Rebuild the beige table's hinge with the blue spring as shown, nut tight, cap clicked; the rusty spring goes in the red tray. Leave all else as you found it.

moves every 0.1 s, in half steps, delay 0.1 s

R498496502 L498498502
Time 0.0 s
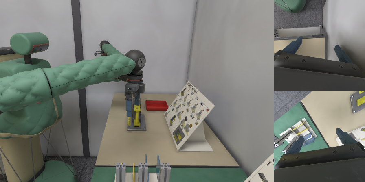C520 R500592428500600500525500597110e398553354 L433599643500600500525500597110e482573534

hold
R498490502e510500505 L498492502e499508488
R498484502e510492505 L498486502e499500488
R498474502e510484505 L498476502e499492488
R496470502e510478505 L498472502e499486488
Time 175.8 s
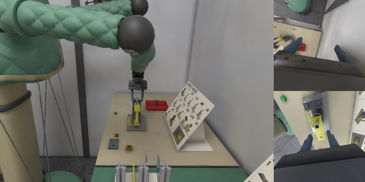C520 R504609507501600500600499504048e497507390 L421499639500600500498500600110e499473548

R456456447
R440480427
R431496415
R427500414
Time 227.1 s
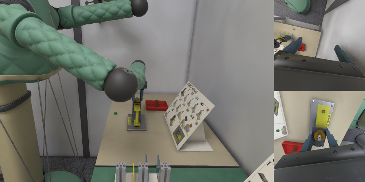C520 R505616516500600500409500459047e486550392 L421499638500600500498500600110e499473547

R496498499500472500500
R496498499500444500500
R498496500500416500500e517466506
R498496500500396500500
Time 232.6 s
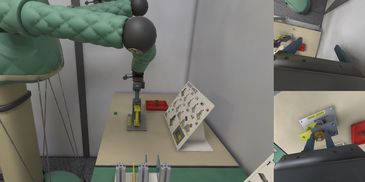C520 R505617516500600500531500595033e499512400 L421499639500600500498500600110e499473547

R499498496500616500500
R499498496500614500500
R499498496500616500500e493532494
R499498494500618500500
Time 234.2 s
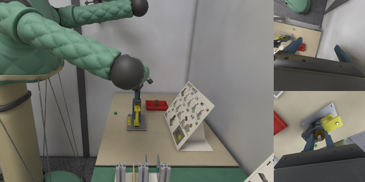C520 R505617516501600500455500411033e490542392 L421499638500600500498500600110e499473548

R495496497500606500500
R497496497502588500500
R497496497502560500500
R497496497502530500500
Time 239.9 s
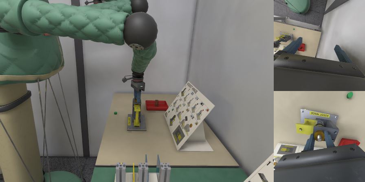C520 R505617516500600500478500598033e500509402 L421499639500600500498500600110e499473548

R499496496500616500500
R499496496500614500500
R499496496500616500500
R499496496500614500500
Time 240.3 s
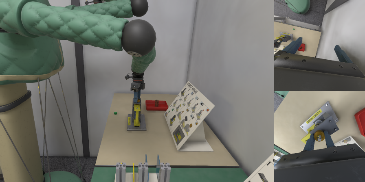C520 R505617516500600500557500582033e499515399 L421499639500600500498500600110e499473547

R499496496500614500500e493536494
R499496496500614500500
R497496495500616500500
R497496495500614500500e491536494
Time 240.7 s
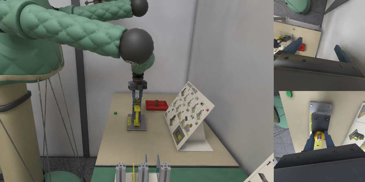C520 R505617516500600500599500516033e497522397 L421499639500600500498500600110e499473547

R497496495500616500500
R497496495500616500500
R497496495500616500500
R497496495500616500500e489540495
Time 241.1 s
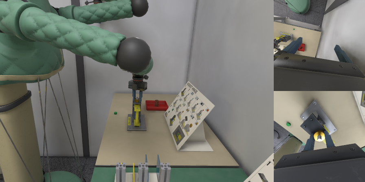C520 R505617516500600500580500440033e495529395 L421499639500600500498500600110e499473547

R497496495500620500500
R497498495498620500490
R498498498498620500490
R499498496500618500490e486542499
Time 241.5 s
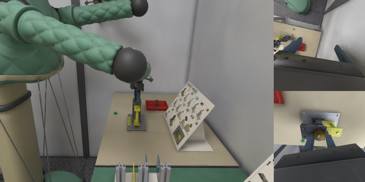C520 R505617516500600500511500401034e492537393 L421499639500600500498500600110e499473548

R499500496500606500467
R499500496500592500500
R497500495500564500500
R497500497500532500500
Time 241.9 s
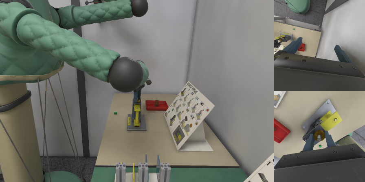C520 R505617516500600500445500416035e489543392 L422499638500600500498500600110e499473547

hold
hold
hold
hold
hold
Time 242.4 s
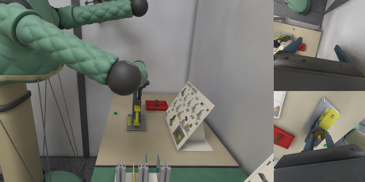C520 R505617516500600500438500422034e489544392 L421499639500600500498500600110e499473548

R497500497500510500500
R497500497500522500500
R497498497500528500500
R494498499500526500500
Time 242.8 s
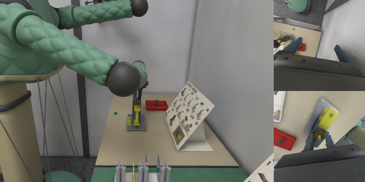C520 R505617516500600500430500429033e489546392 L421499638500600500498500600110e499473548

R497498497500520500500
R497498497
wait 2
R497498497500506500515
hold
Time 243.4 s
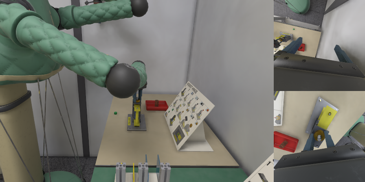C520 R505617516500600500425500434033e488547392 L421499639500600500498500600110e499473548

hold
hold
hold
hold
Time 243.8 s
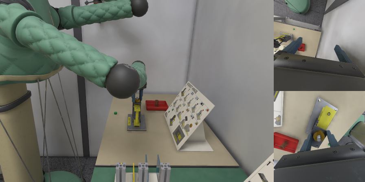C520 R505617516500600500424500436048e488547392 L421499638500600500498500600110e499473548

R498494500500498500500
R498484500500496500500e505488503
R498468498500492500500
R498448498500486500500
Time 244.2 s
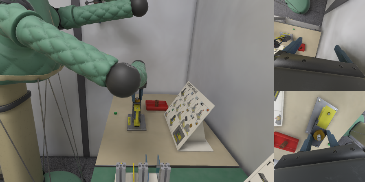C520 R505615516500600500425500433048e489544392 L421499639500600500498500600110e499473548

R487442505500482500500
R467446521500478500500
R442460540500474500500
R422480555500470500500
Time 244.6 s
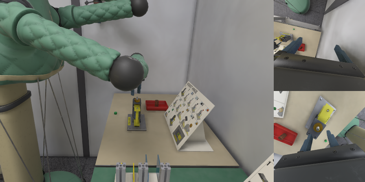C520 R499605520500600500436500423048e492540395 L421499638500600500498500600110e499473548

R412494565500468500500e516506567
R410500566500468500500e515508573
R410506564500468500500e510514576
R410520564500468500500e506522577
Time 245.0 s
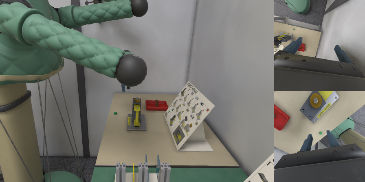C520 R481605534501600500456500410048e495541410 L421499639500600500498500600110e499473548

R420542554500470500500
R435566543500470500500
R455588529500468502500
R476600515502468500500
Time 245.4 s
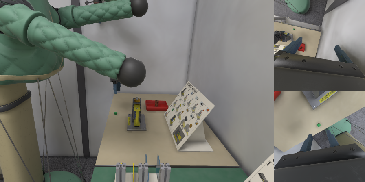C520 R468618544500600499477499403048e494548422 L421499639500600500498500600110e499473547

R489606504502470500500e485538513
R496608499500470500500
R498592500500472500500
R498568498502480500500
